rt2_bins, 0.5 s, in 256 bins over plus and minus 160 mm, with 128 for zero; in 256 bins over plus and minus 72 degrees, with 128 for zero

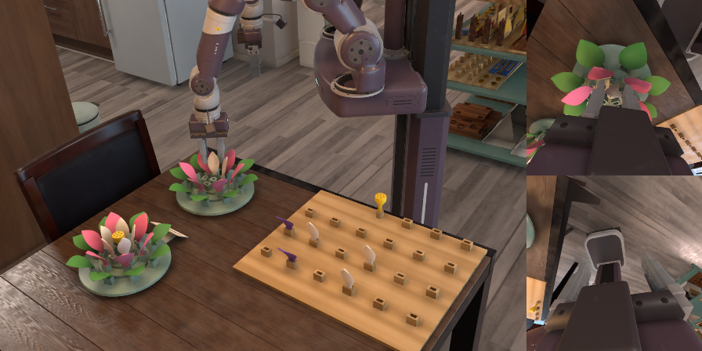R 323 -137 211, 0 0 -100, 0 -100 0, 94. L 439 186 93, 1 -2 -100, -100 2 -1, 34. Base. Camera 239 1498 872, 5 -84 -54, -100 -1 -7

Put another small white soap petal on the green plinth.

0 128 128 128 128 128 128 0 123 134 152 128 128 130 163 128 128 128
